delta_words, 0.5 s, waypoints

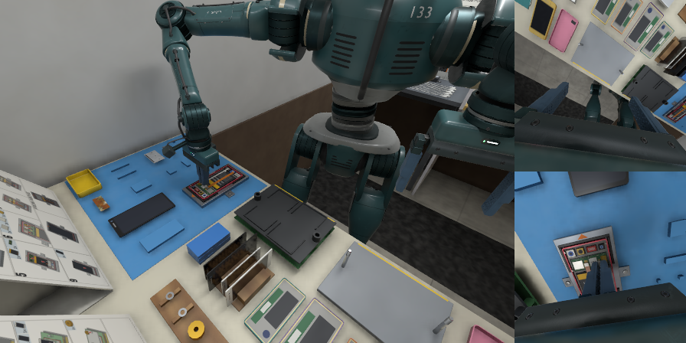R -147 501 583, 0 100 0, -73 0 69, 3. L 296 260 283, 0 100 0, -92 0 40, 110. Base. Camera 532, 2 62 78, 100 -3 0

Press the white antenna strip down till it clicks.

R up 1 open 6 L right 0
